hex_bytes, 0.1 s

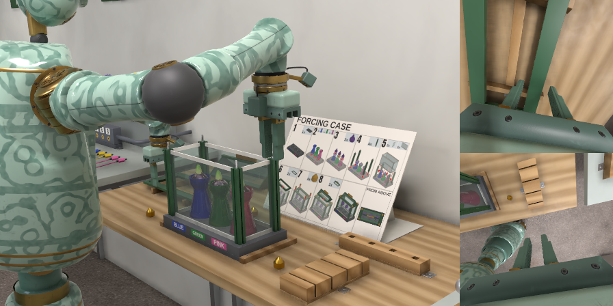R 69 282 1109, 0 100 0, 64 0 -77, 20. L -246 552 1866, 0 100 0, -77 0 -63, 50. Base. Camera 600, -1 24 97, 100 5 0

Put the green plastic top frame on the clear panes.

800800800800800800D077FE7FE84F8008008008BF800800800
